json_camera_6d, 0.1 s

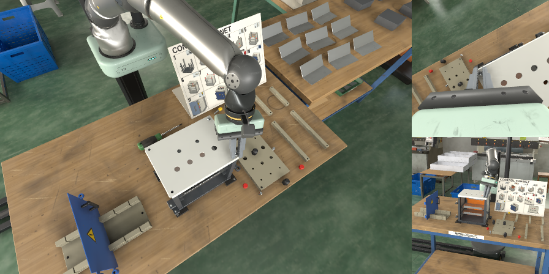R 84 44 558, 4 77 64, -99 13 -9, 9. Base. Camera 750, 2 -47 -88
{"arm": {"position": [0.084, 0.044, 0.558], "rotation": [0.150, 0.629, -0.763, -0.988, 0.129, -0.087], "gripper": 0.009}, "base": [0.000, 0.000, 0.000]}

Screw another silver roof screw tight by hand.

{"arm": {"position": [0.083, 0.044, 0.559], "rotation": [-0.079, 0.633, -0.770, -0.996, -0.088, 0.029], "gripper": 0.000}, "base": [0.000, 0.000, 0.000]}
